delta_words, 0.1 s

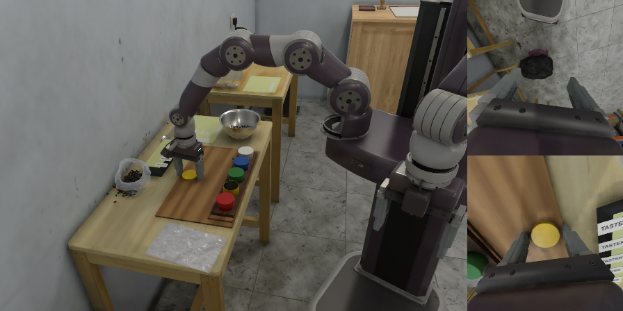R -176 736 1008, 0 100 0, -91 0 42, 68. L 280 475 456, 0 100 0, 77 0 -63, 94. Base. Camera 755, -2 55 83, 100 4 0

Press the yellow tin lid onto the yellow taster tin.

R away 1 tipaway 0 close 40 L right 0 B500500500
